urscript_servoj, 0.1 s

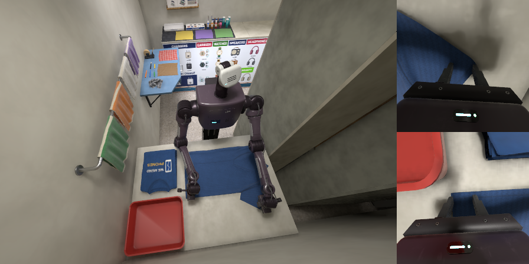R joints 12 14 -17 84 17 -96 87, 505 -279 16, 0 -26 -97, -100 0 0, 46. L joints 41 4 -5 42 -8 -83 99, 641 248 15, 1 9 -100, 100 -1 0, 46. Torso joints 800. Base. Camera 682 -200 1212, -52 5 -85, 12 99 -2
servoj([0.2096, 0.2398, -0.2929, 1.4733, 0.2927, -1.6754, 1.5215]) # right
rq_move(148) # right
servoj([0.7242, 0.0626, -0.0887, 0.7272, -0.1389, -1.4405, 1.7282]) # left
rq_move(148) # left
set_torso([0.800])
set_base([0.000, 0.000, 0.0000])

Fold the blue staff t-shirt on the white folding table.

servoj([0.2080, 0.2386, -0.2932, 1.4693, 0.2927, -1.6717, 1.5218]) # right
servoj([0.7221, 0.0621, -0.0901, 0.7216, -0.1381, -1.4348, 1.7280]) # left
set_base([0.000, 0.000, -0.0001])
